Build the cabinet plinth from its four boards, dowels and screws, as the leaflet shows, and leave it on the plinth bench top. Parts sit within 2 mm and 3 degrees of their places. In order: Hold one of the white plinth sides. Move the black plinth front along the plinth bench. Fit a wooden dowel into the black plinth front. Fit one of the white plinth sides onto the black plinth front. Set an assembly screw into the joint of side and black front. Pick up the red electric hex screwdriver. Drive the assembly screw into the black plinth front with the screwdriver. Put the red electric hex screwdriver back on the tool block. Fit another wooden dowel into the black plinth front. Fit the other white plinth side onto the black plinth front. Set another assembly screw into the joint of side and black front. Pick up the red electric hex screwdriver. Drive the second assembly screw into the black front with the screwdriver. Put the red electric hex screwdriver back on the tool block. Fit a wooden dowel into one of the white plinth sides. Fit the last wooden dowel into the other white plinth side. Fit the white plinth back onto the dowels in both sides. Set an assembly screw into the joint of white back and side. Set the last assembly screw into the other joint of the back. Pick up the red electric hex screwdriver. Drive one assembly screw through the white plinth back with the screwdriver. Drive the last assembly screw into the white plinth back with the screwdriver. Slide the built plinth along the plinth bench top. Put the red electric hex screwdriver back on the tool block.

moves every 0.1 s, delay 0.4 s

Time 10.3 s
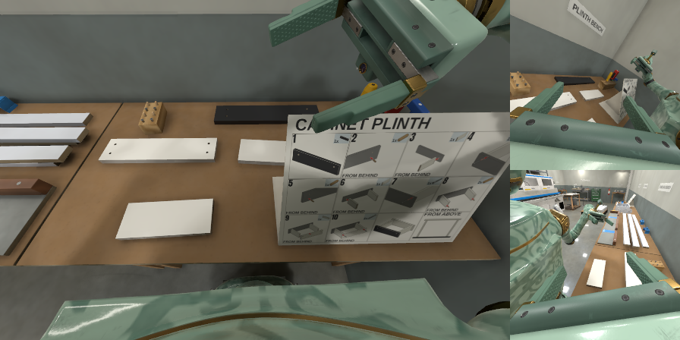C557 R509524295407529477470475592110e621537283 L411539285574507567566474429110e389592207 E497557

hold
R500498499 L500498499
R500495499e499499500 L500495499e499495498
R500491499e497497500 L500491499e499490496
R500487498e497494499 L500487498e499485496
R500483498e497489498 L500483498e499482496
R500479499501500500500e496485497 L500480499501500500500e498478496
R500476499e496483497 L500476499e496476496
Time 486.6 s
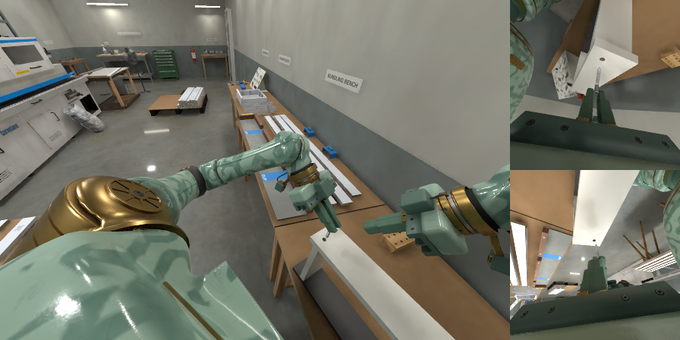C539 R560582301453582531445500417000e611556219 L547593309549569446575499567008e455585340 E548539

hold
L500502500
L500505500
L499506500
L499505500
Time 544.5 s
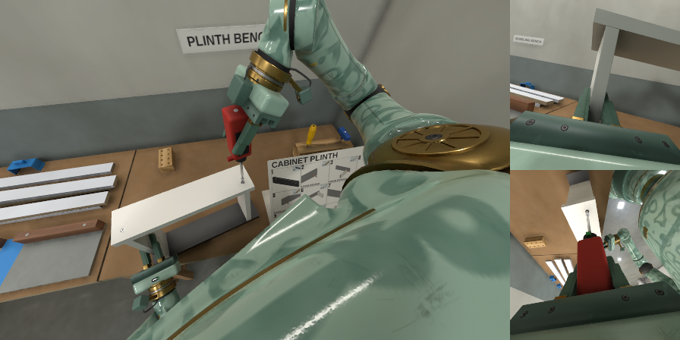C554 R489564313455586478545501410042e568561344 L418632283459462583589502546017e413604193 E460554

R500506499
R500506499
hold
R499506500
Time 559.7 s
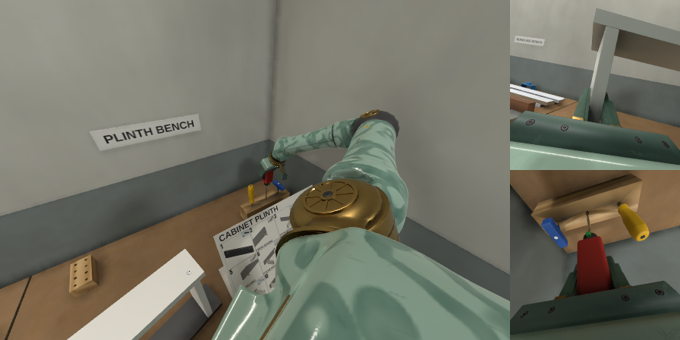C534 R514621417474587542415500447042e571538347 L405639244430462560564502577017e434611159 E437534

R501504499
R500500500500500500500
hold
hold
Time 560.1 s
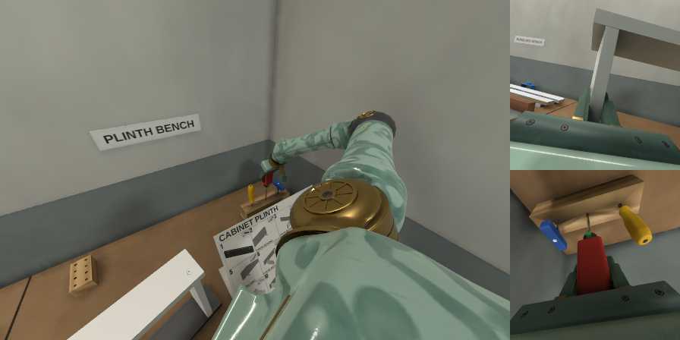C534 R514624417474587543415501447042e570539348 L405639244430462560564502577017e434611159 E437534

R500499499
R500500499
R500506499
R500512499
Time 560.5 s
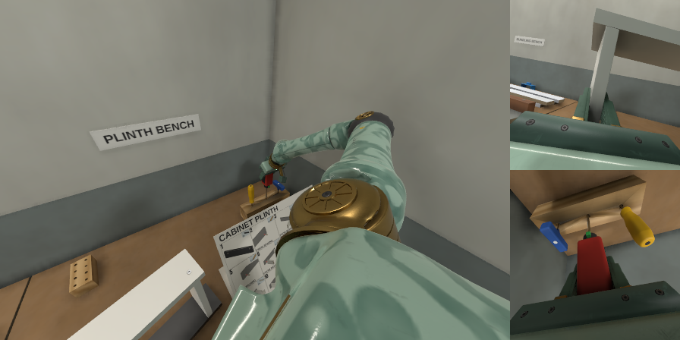C534 R514624417474587543415501447042e569539348 L405639244429462560564502577017e434611159 E437534

R501515499
R501515500
R501515499
R501515499
R500511499
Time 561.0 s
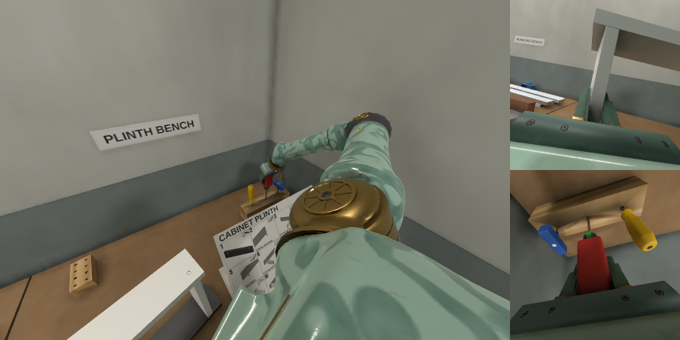C534 R514628417474587542415500447042e568540349 L405639244430462560564502577017e434611159 E437534

R500507499
R501506499
R501505499
R500502500
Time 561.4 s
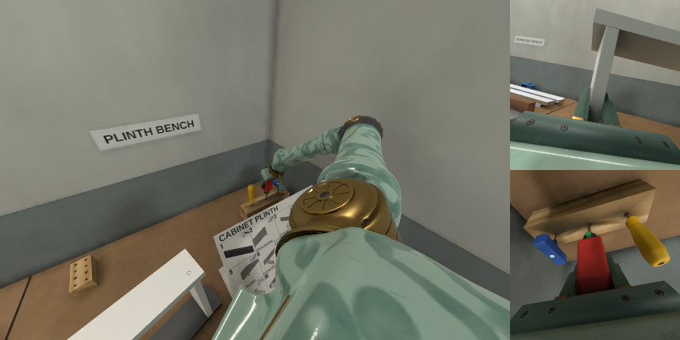C534 R514635417474587543415500447042e565542351 L405639244429462560564502577017e434611159 E437534

hold
hold
hold
hold
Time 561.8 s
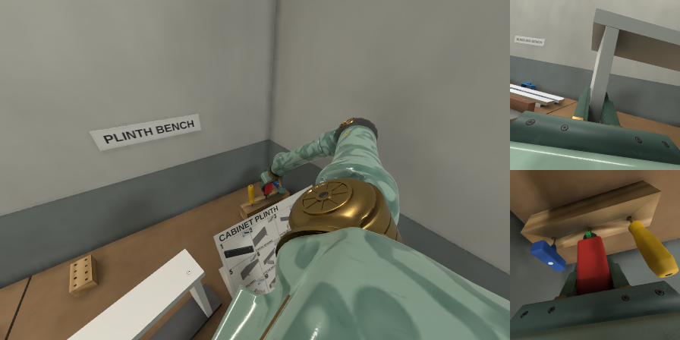C534 R514638417474587543415500447042e564544352 L405639244430462560564502577017e434611159 E437534

R501501500500500500524
hold
hold
hold
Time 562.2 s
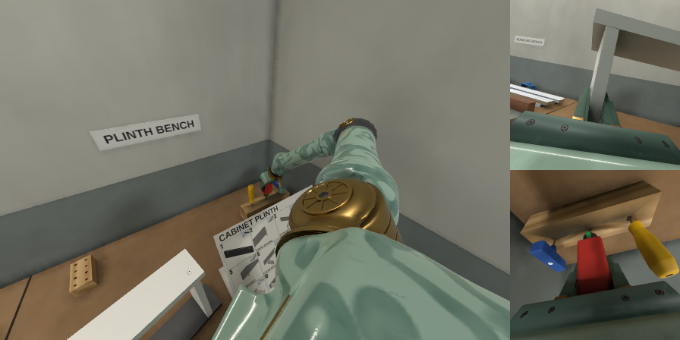C534 R514638417474587543415500447042e564544352 L405639244429462560564502577017e434611159 E437534

R500498499
R501488496
R504476493
R506470490
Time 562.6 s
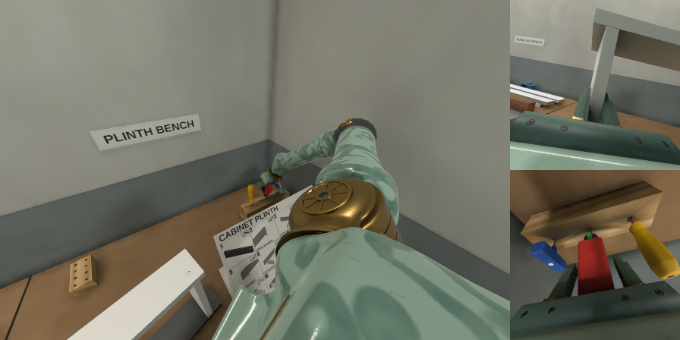C534 R514639417474587543415500447066e564544352 L405639244429462560564502577017e434611159 E437534

R506468490
R506469490e520489485
R506470490e518489485
R504480493
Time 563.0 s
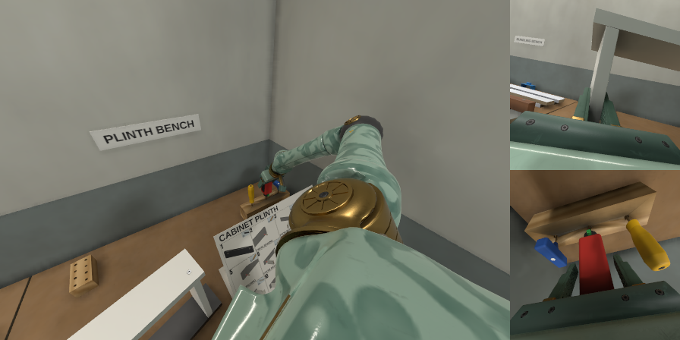C534 R515633416474587543415501447066e567541350 L405639244430462560564502577017e434611159 E437534

R502493497
hold
hold
hold
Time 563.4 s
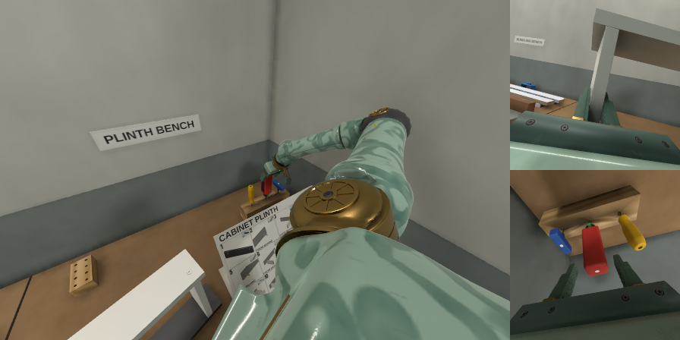C534 R518619411474587543415501448066e576534343 L405639244430462560564502577017e434611159 E437534

hold
E504501
E523508
E554519
E588531
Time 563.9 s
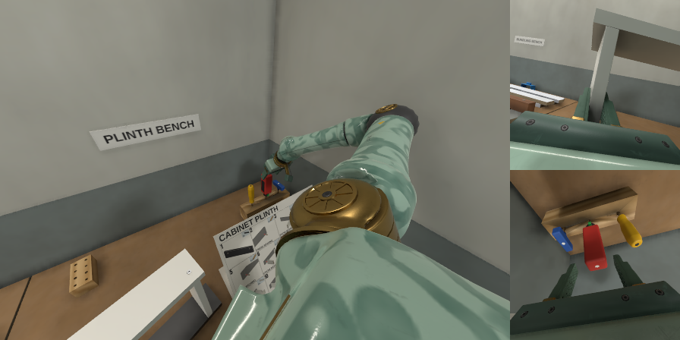C534 R518618411474587543415500447066e576534343 L405639244430462560564502577017e434611159 E437534

E617541
E634547
E636548
E625544
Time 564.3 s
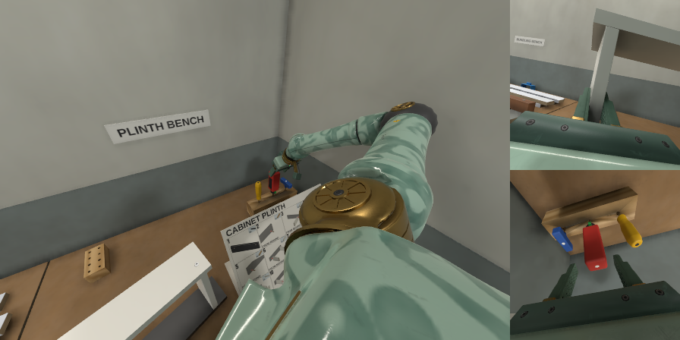C536 R534617409478587545411500455066e585533336 L407638252435462566570502571017e429610165 E442536

E600535
E565523
hold
hold
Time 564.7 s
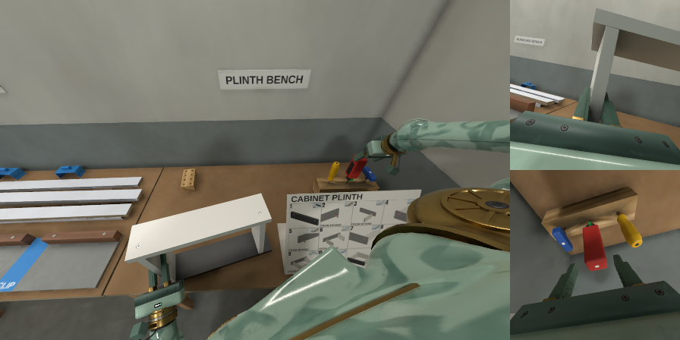C547 R621614368504587550400500507066e628529279 L432634299477462590597502525017e406607212 E473547

hold
hold
hold
hold
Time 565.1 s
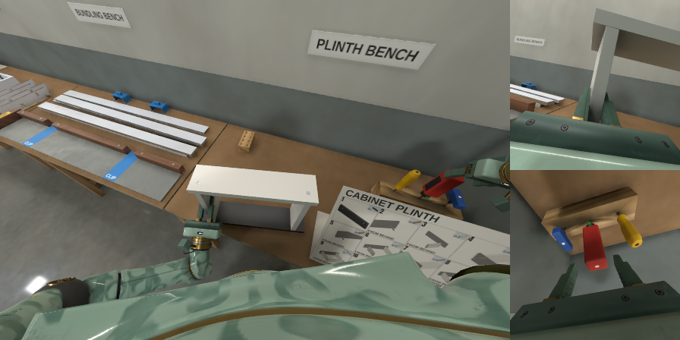C554 R661611319521587545409500541066e637527233 L460632320510462592599502490017e406604248 E493554

hold
hold
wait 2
L500499504496500501500
L501497509493500501500
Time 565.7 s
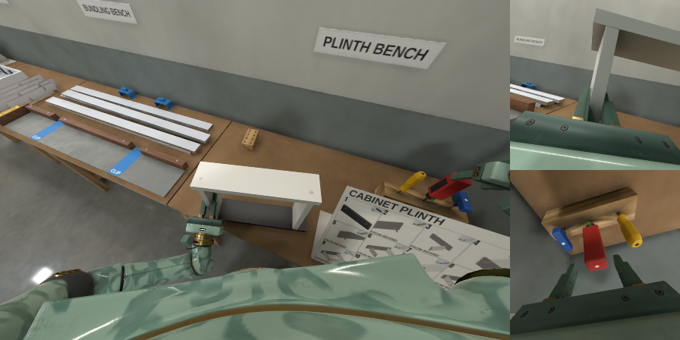C554 R662611318521587545409500542066e637527232 L461632320511462592599502489017e406604249 E494554

L501497514490500501500
L501497517488500501500
L502497520486500502500
L501498522485500502500
L501500522485500501500
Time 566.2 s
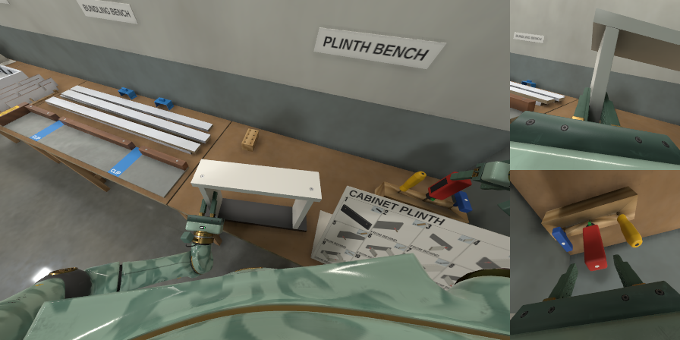C554 R662611318521587545409500542066e637527232 L461631323511469594599502489017e403602251 E494554

L501501522485499501500
L500503523485499501500
L500504523485499501500
L499506522486499501500
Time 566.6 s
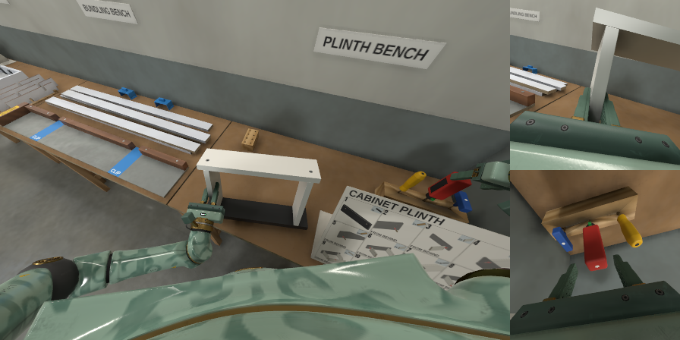C554 R662611318521587545409500542066e637527232 L462630331511490599599503489018e399598254 E494554

L499506522486499501500
L498508522486499501500
L498509522487499501500
L499510522487499501500
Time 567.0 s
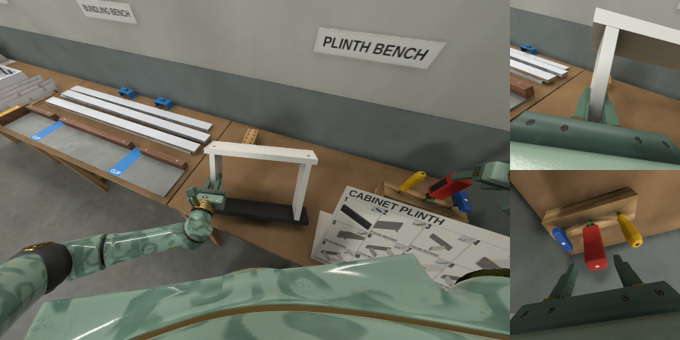C554 R662611318521587545409500542066e637527232 L462631341509517598599503490017e397593261 E494554

L498511521487499501500e508486522
L498511521488499501500
L498512520488499501500
L499513519488499501500
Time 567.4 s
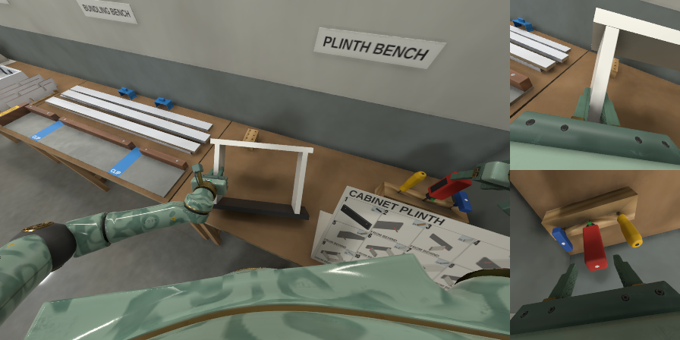C554 R662611318521587545409500542066e637527232 L462636351507545589599503490017e399587272 E494554

L500512517487499501500
L500513516488499502500
L501513516489499501500
L500513513489498501500
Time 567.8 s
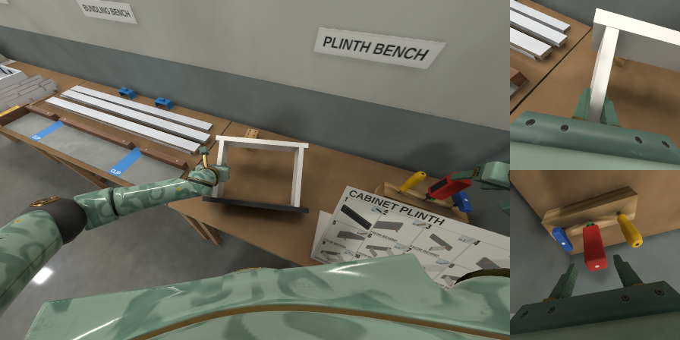C554 R662611318521587545409500542066e637527232 L463642359505564576599503490018e403581280 E494554

L500511511490498501500
L501510509492498501500
L500509507494498500500
L500507506496497500500
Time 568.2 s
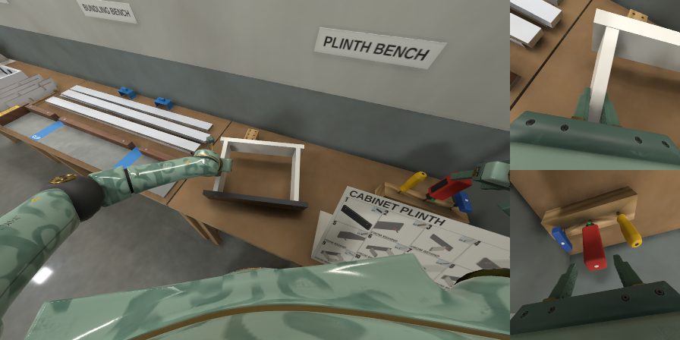C554 R662611318521587545409500542066e637527232 L463650366503583555599503489017e415575290 E494554

L500505505497497500500
L500502503
hold
L499499499
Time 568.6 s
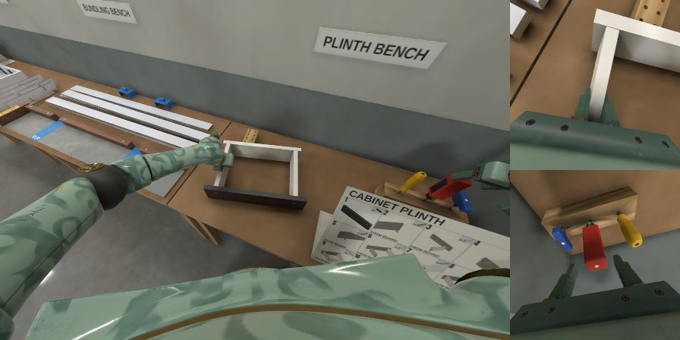C554 R662611318521587545409500542066e637527232 L463656368501591541599503489017e424574293 E494554

hold
L499502500500499500532
hold
hold
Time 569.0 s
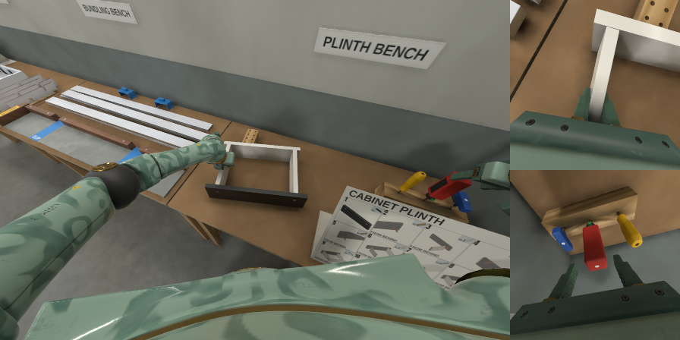C554 R662611318521587545409500542066e637527232 L463657370501592538599503490018e428575294 E494554

hold
L500498499
L500488494
L499478490
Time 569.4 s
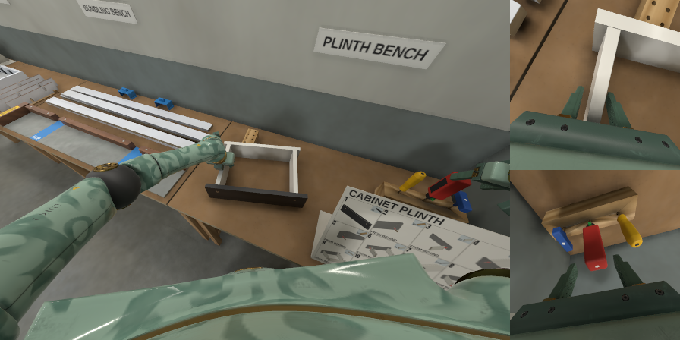C554 R662611318521587545409500542066e637527232 L463658370501592538600503491050e429575294 E494554

L499474489
L499474489
L499474488
L500475489
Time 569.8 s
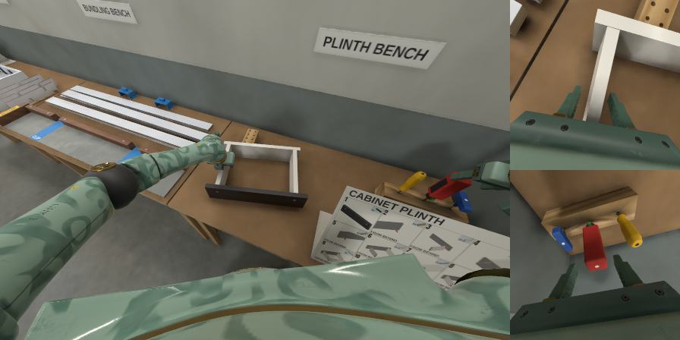C554 R662611318521587545409500542066e637527232 L463654369501592538600503491050e423573294 E494554

L500485493
hold
L500500499
hold
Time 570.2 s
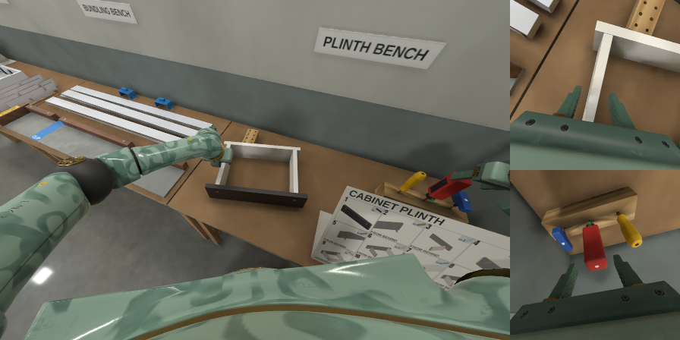C554 R662611318521587545409500542066e637527232 L463643364501592539600503491050e415568294 E494554

R500497500 L500497500500501500500
R500484501 L499484500503502499500
R500468502 L499469501507503498506
R499456502 L499458501509504498500
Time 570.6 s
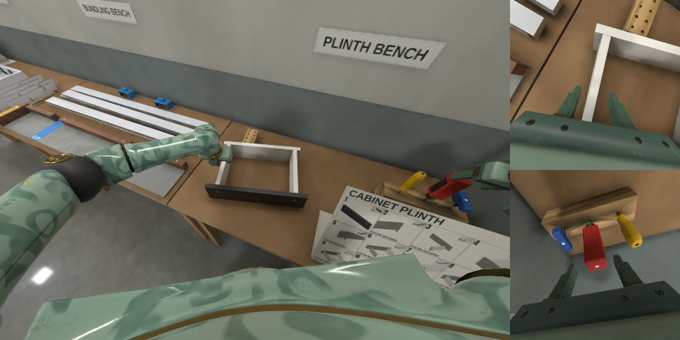C554 R662611318521587545409500542066e637527232 L463641363501592538600503491050e414568294 E494554

R499450502500500500503e497492488 L499452501510504497513
R500448503e497493490 L499449502511504497500
R500447504e498494495 L498449502511505497507
R500448505 L497449501511505497500
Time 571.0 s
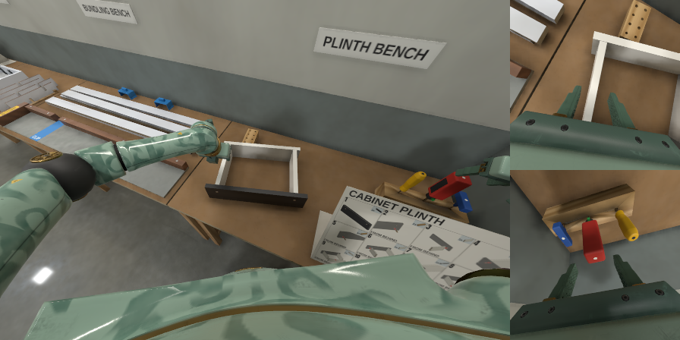C554 R662604319521587545409500542066e637525230 L463634363503590543599502489050e410565293 E494554

R500447506500501499503 L494451502512505497507
R499449508 L485470501511505497500
R499450512 L477492502511505496503
R498452519 L481519502512505496500
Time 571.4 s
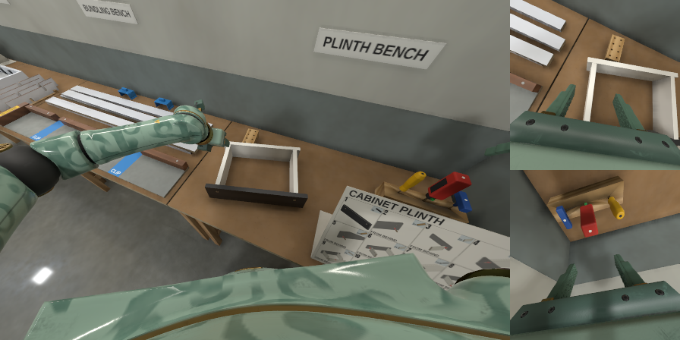C554 R662582320521587545409500542069e635522226 L462613364510582556598500482070e400558291 E494554

R498458527500500500504e505510535 L491537502511505496500
R498471536e506523549 L497541501510504497500
R498485542 L499534501508503498500
R499502542 L500520501505502499500
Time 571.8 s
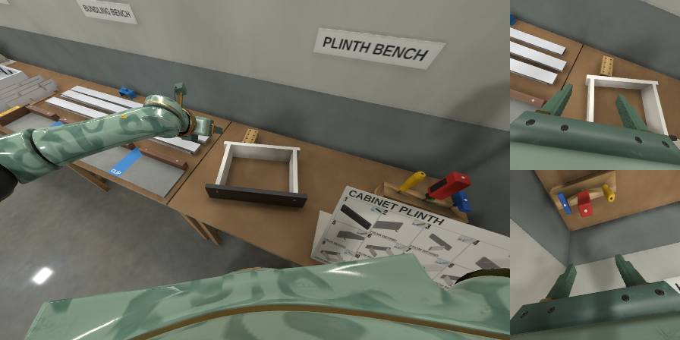C554 R662559324522587545410501543072e635519229 L456599365518570569597500475080e390555284 E494554

R499517539500501501503 L500507500
R498530534
R497541528
R498548519
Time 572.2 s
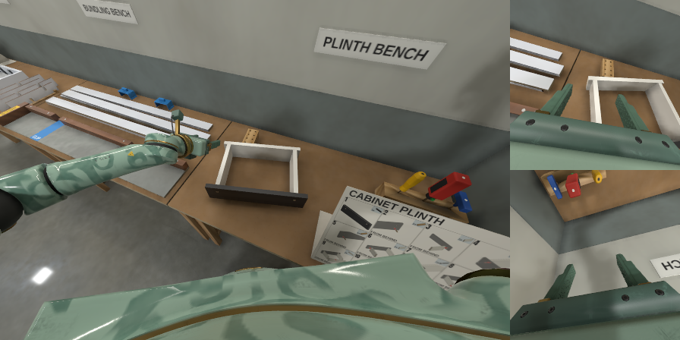C554 R661545339522587545409501542076e637528250 L454614366525559577595500469080e388567277 E494554

R500552513501499499500
R500553509
R500551507
R499546505
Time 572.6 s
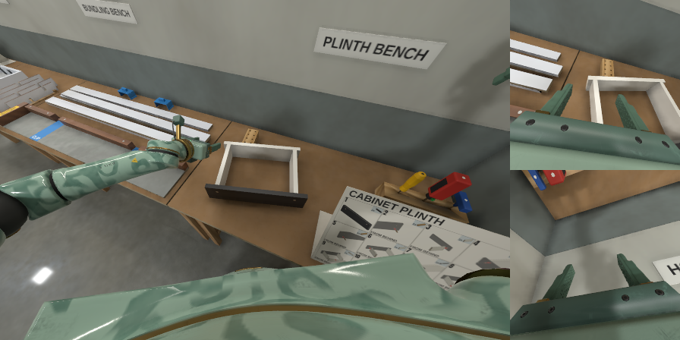C554 R660557353521587544409500542079e634544267 L454616366526557578595500468080e388568276 E494554

R499538504
R499521502
R500507500
hold
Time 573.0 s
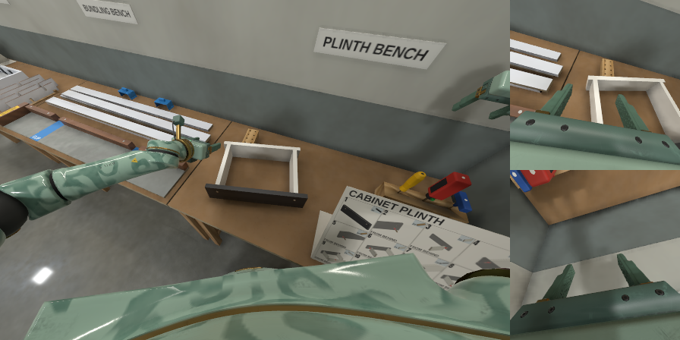C554 R660582358521587545409500542079e634550264 L454616366526557578595500468080e388568276 E494554

hold
hold
hold
hold
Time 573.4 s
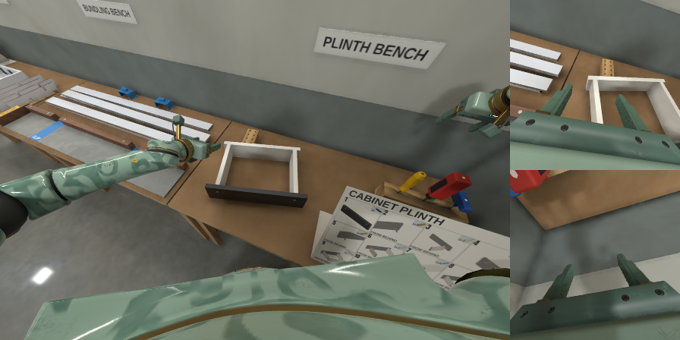C554 R660590359521587545409500542079e633552263 L454616366526557578595501468080e388568276 E494554

hold
hold
hold
hold
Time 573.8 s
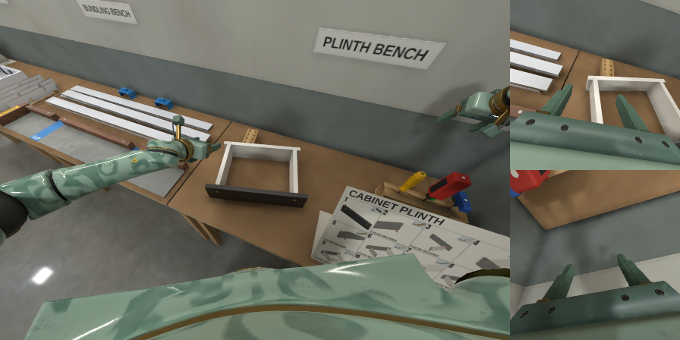C554 R660590359521587545409500541079e633552263 L454616366526557578595500468080e388568276 E494554

hold
hold
hold
hold
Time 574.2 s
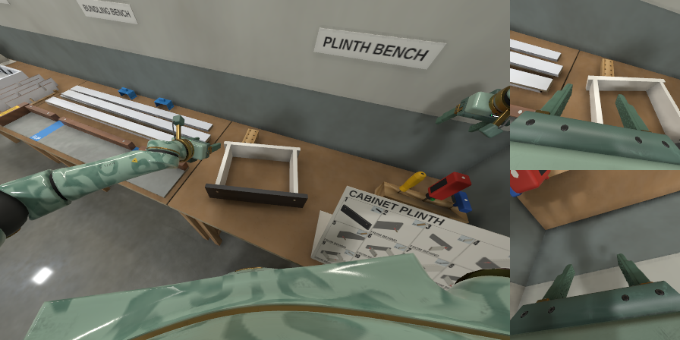C554 R660590359521587545409500541079e634552264 L454616366526557578595500468080e388568276 E494554

done
